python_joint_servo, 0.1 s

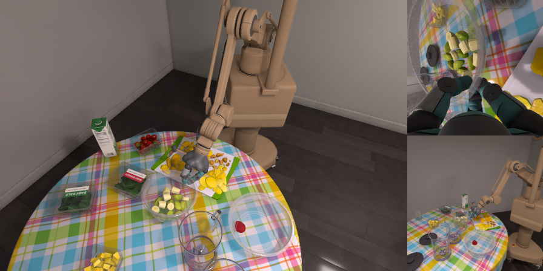R joints -65 64 153 -12 50 -161, 370 633 117, 42 51 -75, -48 -57 -66, 1, tips 0 -16 118, 7 4 118, -8 5 119. Torso joints 104. Camera 314 1136 876, -1 -70 -71, -100 1 0
arm.servo_j([-1.127, 1.115, 2.676, -0.216, 0.872, -2.811])
arm.gripper.move(0.001)
arm.move_thumb(0.000, -0.016, 0.118)
arm.move_index(0.007, 0.004, 0.118)
arm.move_middle(-0.008, 0.005, 0.119)
torso.move(0.104)

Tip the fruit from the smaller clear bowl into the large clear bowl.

arm.servo_j([-1.129, 1.078, 2.662, -0.222, 0.863, -2.806])
arm.gripper.move(0.000)
arm.move_thumb(0.000, -0.002, 0.107)
arm.move_index(-0.010, -0.006, 0.101)
arm.move_middle(0.010, -0.005, 0.101)
